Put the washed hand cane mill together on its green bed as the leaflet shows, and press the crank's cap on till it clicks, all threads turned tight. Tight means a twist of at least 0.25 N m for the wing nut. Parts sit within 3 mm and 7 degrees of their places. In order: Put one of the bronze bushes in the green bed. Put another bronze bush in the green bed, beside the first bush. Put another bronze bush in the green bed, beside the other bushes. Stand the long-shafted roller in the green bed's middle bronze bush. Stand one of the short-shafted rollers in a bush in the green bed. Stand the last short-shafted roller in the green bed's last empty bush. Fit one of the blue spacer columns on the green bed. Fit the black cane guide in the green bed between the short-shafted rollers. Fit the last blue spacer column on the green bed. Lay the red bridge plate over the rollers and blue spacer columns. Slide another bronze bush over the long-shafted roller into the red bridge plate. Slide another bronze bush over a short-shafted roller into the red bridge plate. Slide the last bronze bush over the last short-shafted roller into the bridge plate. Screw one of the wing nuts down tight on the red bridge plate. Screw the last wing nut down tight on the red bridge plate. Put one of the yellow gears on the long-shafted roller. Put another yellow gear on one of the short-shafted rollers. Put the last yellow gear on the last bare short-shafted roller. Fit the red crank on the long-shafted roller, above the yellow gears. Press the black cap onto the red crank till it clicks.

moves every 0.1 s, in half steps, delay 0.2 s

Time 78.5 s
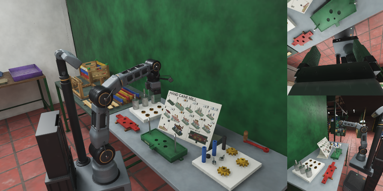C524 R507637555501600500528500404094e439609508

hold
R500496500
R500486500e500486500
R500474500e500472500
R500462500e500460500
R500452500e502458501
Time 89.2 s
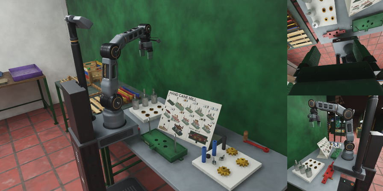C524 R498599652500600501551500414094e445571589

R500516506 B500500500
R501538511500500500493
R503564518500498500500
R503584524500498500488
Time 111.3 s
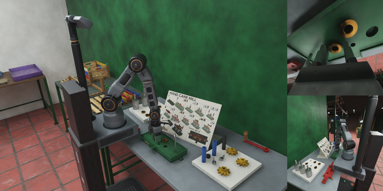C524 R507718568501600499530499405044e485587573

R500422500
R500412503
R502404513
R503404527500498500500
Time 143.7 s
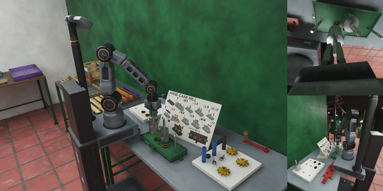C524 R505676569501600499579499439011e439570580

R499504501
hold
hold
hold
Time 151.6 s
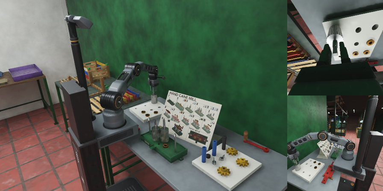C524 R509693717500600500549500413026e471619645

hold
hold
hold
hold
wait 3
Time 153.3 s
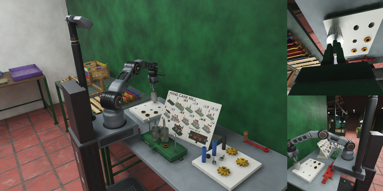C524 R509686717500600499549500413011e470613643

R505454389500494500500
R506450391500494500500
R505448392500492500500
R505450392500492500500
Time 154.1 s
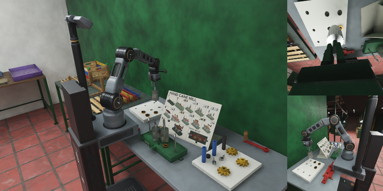C524 R512666674500600500558500418011e463582613

R506452393500492500500
R506454393500494500500
R506456393500494500500
R508458392500492500500
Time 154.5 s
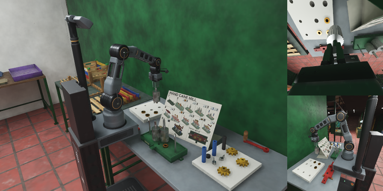C524 R513658651500600500562500422011e456574598

R506462391500492500500
R506466391500492500500
R506468391500492500500
R509468390500492500500
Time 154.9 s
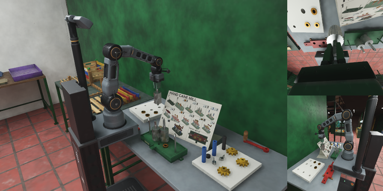C524 R515651629500600500566500425011e447571586

R508468389500492500500
R508468389499494499500
R508468389499494499500
R508470389500492500500
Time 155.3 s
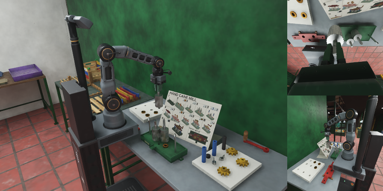C524 R516647605500600500570501429011e439570581

R509470390500492500500
R509470390500492500500
R510472389500492500500
R510480389500492497500
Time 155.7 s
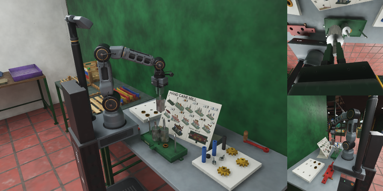C524 R517643585500600500574500432011e435570581

R511502392499494499500
R508526400500494500500
R507558423500494500500
R504578447
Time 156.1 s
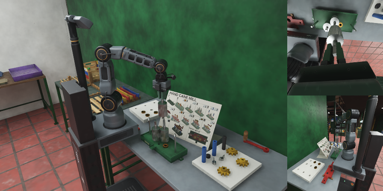C524 R519641558501600500577500437011e439570580

R500590476
R500588494
R500574500
R500558500
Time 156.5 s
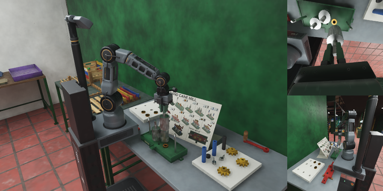C524 R520659546501600500579499439011e448571576

R500548500
R499544501
R501530501
R500516500
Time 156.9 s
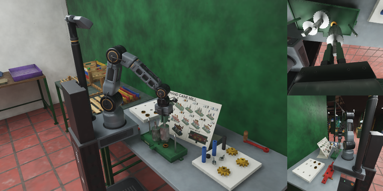C524 R520675546501600500579499439011e456573573

R499502501
R497494500
hold
hold
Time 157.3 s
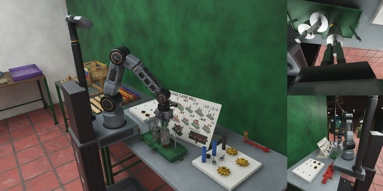C524 R520681546501600500579499439011e461575571

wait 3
R500496506
R502500510
R501504511500498503500
R502502510
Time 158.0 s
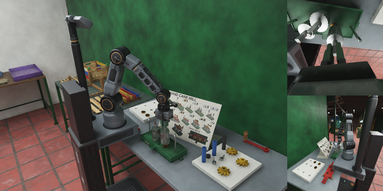C524 R520682547501600500579499439011e461575571

R500504506500500500500
R500502503
R497498500
hold
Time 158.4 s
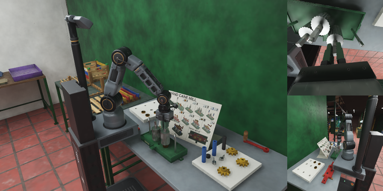C524 R521685549500600500580500439011e463575571

hold
hold
hold
R500498500
R500506500
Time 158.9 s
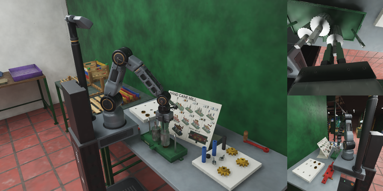C524 R520686549500600500579500439011e464576571

R499510501
R499508501
hold
hold
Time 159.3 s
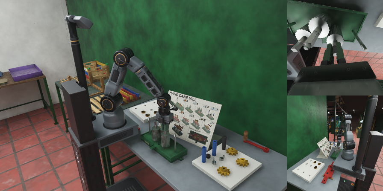C524 R520689549500600500579500439011e466576570

R499504499500500500510
R499504499500500500508
hold
hold
R499504501
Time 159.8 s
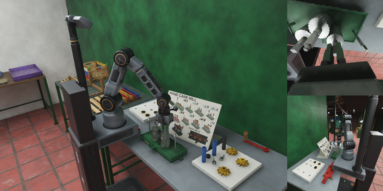C524 R520689549500600500579500439011e466577570

hold
R499498501
R500488500
R500478500
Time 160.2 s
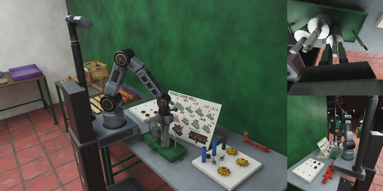C524 R520690549500600500579500439019e467577570

R500464500
R503456497
R522458485500504500500
R542468471500508500500
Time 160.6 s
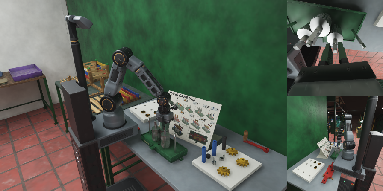C524 R520686549500600500579500439019e464576571

R565490456500512500500
R579510444500514500500
R586522440500516500500
R586526440500516500505
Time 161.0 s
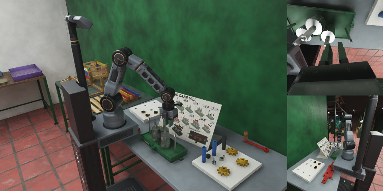C524 R528679543500600500576500435019e466577569

R586526440500516500500
R586528440499514499512
R586530440499514499500
R584530441499516499506
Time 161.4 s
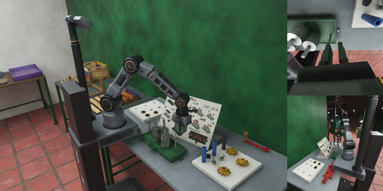C524 R546684530499600500568501427022e482587560

R580530446499514499500
R571528450500512497500
R550526464500510497500
R529522480
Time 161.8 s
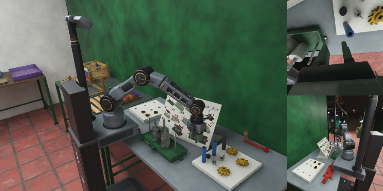C524 R563690518499600500560500420037e495603553

R512512492499502499500
R504504498
hold
hold
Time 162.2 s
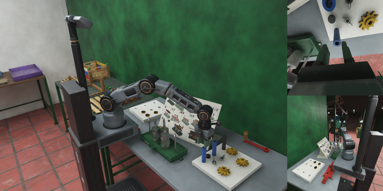C524 R570695513500600500557500418037e500613549

hold
R503510497
R505524494
R505538494
R504540496
